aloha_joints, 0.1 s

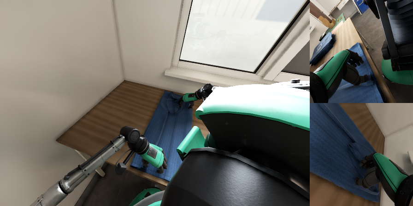R joints 96 112 -121 82 134 -37 -88, 280 -659 818, 5 -21 -98, 91 42 -4, 42, tips 15 19 124, 21 75 126, 4 75 126, -13 76 122, -28 78 110. L joints 56 -6 -88 85 84 -77 -68, 183 -198 810, 1 1 -100, 91 42 1, 41, tips 15 -19 124, 21 -75 125, 4 -75 125, -12 -76 122, -27 -77 109. Torso joints 275. Base. Head -48 38. Camera 98 -64 1337, 47 -58 -66, -74 -67 7
[0.972, -0.108, -1.539, 1.484, 1.461, -1.351, -1.191, 0.43, 0.015, -0.019, 0.124, 0.021, -0.075, 0.125, 0.004, -0.075, 0.125, -0.012, -0.076, 0.122, -0.027, -0.077, 0.109, 1.680, 1.949, -2.118, 1.423, 2.337, -0.641, -1.531, 0.43, 0.015, 0.019, 0.124, 0.021, 0.075, 0.126, 0.004, 0.075, 0.126, -0.013, 0.076, 0.122, -0.028, 0.078, 0.110, 0.275, 0.000, 0.000, 0.000, -0.836, 0.663]

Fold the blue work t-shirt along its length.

[0.975, -0.113, -1.537, 1.488, 1.460, -1.355, -1.181, 0.46, 0.015, -0.016, 0.124, 0.021, -0.077, 0.125, 0.004, -0.077, 0.125, -0.012, -0.077, 0.122, -0.027, -0.080, 0.109, 1.654, 1.956, -2.086, 1.441, 2.307, -0.641, -1.503, 0.46, 0.015, 0.017, 0.124, 0.021, 0.077, 0.126, 0.004, 0.077, 0.126, -0.013, 0.077, 0.122, -0.028, 0.079, 0.110, 0.275, 0.000, 0.000, 0.000, -0.835, 0.663]
